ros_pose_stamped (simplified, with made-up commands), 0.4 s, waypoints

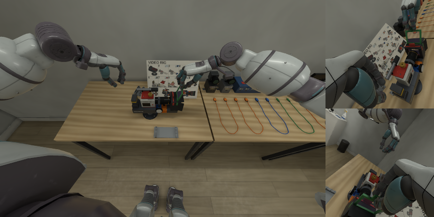R 581 -40 294, 3 31 -95, -10 95 31, 1, tips 22 45 153, 34 66 155, 9 68 155. L 499 302 347, 1 0 -100, -86 50 -1, 15, tips 21 -40 153, 33 -75 154, 9 -76 155. Base. Head 8 54. Camera 100 10 718, 58 8 -81, 14 -99 0
right_pose: {position: {x: 0.5805, y: -0.0400, z: 0.2942}, orientation: {x: -0.045, y: 0.986, z: 0.156, w: 0.021}}
right_gripper: {position: 0.0012}
right_thumb: {thumb_x: 0.0218, thumb_y: 0.0449, thumb_z: 0.1531}
right_index: {index_x: 0.0343, index_y: 0.0656, index_z: 0.1550}
right_middle: {middle_x: 0.0088, middle_y: 0.0675, middle_z: 0.1546}
left_pose: {position: {x: 0.4988, y: 0.3019, z: 0.3472}, orientation: {x: -0.499, y: 0.867, z: -0.003, w: 0.007}}
left_gripper: {position: 0.0145}
left_thumb: {thumb_x: 0.0210, thumb_y: -0.0404, thumb_z: 0.1530}
left_index: {index_x: 0.0332, index_y: -0.0751, index_z: 0.1544}
left_middle: {middle_x: 0.0093, middle_y: -0.0757, middle_z: 0.1546}
base: {forward: 0.0000, left: 0.0000, turn_left: 0.000}
head: {pan: 0.142, tilt: 0.945}

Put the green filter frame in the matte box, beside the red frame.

right_pose: {position: {x: 0.5765, y: -0.0273, z: 0.2949}, orientation: {x: -0.046, y: 0.993, z: 0.103, w: 0.022}}
right_gripper: {position: 0.0000}
right_thumb: {thumb_x: 0.0243, thumb_y: 0.0580, thumb_z: 0.1491}
right_index: {index_x: 0.0325, index_y: 0.0586, index_z: 0.1525}
right_middle: {middle_x: 0.0083, middle_y: 0.0621, middle_z: 0.1522}
left_pose: {position: {x: 0.4986, y: 0.3023, z: 0.3469}, orientation: {x: -0.499, y: 0.867, z: -0.003, w: 0.007}}
left_gripper: {position: 0.0147}
left_thumb: {thumb_x: 0.0210, thumb_y: -0.0402, thumb_z: 0.1531}
left_index: {index_x: 0.0331, index_y: -0.0744, index_z: 0.1543}
base: {forward: 0.0000, left: -0.0001, turn_left: 0.000}
